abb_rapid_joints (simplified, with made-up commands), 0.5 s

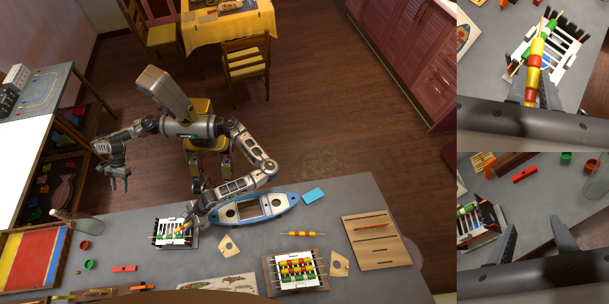R joints 75 65 -40 134 -111 103 60, 421 -270 285, 68 -6 -73, -8 -100 0, 50. L joints 87 46 -77 102 -90 56 0, 527 74 204, 39 -59 -71, -83 -56 0, 18. Torso joints 404. Base. Camera 725 452 1226, -49 -20 -85, -15 98 -15
T_ROB_R: MoveAbsJ [75.2,65.1,-40.2,134.1,-110.9,103.2,60.4], v10, fine, tool0;
T_ROB_R: g_MoveTo 50.2;
T_ROB_L: MoveAbsJ [86.9,45.6,-77.4,102.2,-90.2,55.7,0.4], v10, fine, tool0;
T_ROB_L: g_MoveTo 18.5;
Set_torso [403.9];
Set_base [0.0,0.0,0.0];

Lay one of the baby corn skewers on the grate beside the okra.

T_ROB_R: MoveAbsJ [75.1,65.2,-40.2,134.1,-110.8,103.1,60.3], v10, fine, tool0;
T_ROB_L: MoveAbsJ [84.9,27.7,-74.1,81.1,-77.0,61.8,-28.0], v200, fine, tool0;
T_ROB_L: g_MoveTo 17.0;
